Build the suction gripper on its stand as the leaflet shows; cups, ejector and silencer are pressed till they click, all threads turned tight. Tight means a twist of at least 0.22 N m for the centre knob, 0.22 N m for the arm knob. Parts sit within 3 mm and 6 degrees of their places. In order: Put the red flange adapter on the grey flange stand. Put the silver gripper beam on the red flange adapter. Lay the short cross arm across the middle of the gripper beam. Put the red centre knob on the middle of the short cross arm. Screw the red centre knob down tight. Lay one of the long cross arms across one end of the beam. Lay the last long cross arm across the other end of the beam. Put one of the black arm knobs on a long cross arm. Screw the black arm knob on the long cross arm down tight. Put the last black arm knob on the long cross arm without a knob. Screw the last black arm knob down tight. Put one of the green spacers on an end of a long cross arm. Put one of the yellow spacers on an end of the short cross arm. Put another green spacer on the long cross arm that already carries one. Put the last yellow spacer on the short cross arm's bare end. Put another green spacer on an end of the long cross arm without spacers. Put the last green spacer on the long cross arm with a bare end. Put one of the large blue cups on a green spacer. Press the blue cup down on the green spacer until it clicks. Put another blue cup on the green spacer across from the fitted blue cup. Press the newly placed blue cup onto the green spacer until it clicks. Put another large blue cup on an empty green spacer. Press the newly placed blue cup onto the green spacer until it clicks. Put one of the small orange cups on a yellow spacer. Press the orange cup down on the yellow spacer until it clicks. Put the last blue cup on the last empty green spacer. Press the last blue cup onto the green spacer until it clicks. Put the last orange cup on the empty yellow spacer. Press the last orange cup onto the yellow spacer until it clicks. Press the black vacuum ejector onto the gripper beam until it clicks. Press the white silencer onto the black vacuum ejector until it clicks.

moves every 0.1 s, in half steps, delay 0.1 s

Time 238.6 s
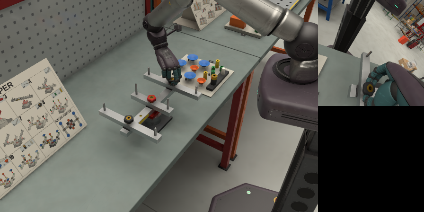C541 R510696518500600500554500416027t515525624i524567625m507567625r490541563l479539557e531584489

R502498500500630500500m500494498r500500497l500500498
R502498500500648500500t502516496l500500498e542452531
R502498500498656500500t502518496i498491498m500492498r500501497l500501498
R502498500498660500500t503521494i498490497m500491497l500501498
R502498500498660500500t503522494r499501498
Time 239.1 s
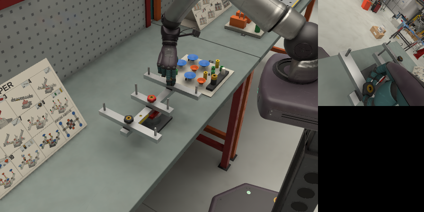C541 R510696518500600500477500403027t515524624i524566625m506566625r491541559l479540553e537578494

R502498500500660500500r499501498l500501499
R504498500500656500500l500501499
R504498500500652500500
R504498500500644500500
R506498498500640500500e495474415
